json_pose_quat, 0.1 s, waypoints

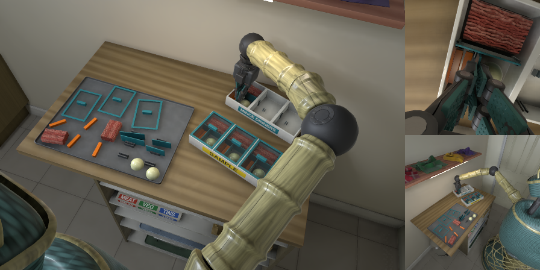R 909 -320 60, 0 1 -100, -48 -88 -1, 2. Base. Camera 43 -258 954, 58 5 -82, 16 -99 5
{"arm": {"position": [0.909, -0.320, 0.060], "rotation": [0.004, -0.969, 0.247, 0.001], "gripper": 0.002}, "base": [0.000, 0.000, 0.000]}

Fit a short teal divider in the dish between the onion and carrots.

{"arm": {"position": [0.909, -0.320, 0.053], "rotation": [0.005, -0.970, 0.244, 0.001], "gripper": 0.000}}
